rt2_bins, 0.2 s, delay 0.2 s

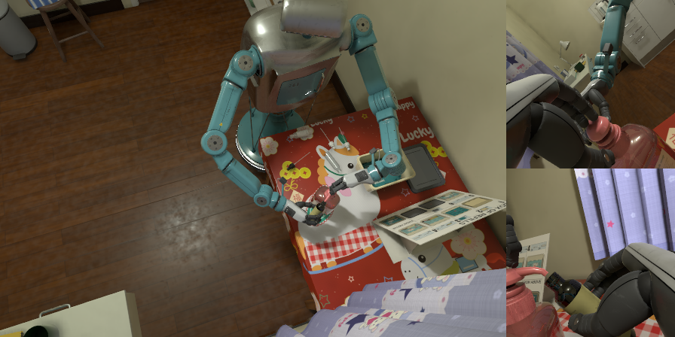R 648 -150 829, 17 88 -45, 95 -2 32, 30, tips 15 24 125, 21 68 126, 4 69 125. L 610 -51 892, 0 -37 -93, 4 93 -37, 43, tips 15 -19 125, 21 -76 125, 4 -78 125. Base. Camera 834 -537 2061, -34 17 -93, 39 92 3

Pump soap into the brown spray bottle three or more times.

0 128 128 132 128 128 128 216 128 128 128 128 128 128 128 128 128 128 128 140 128 128 128 153 128 128 128 128 128 128 128 129 128 128 128 128
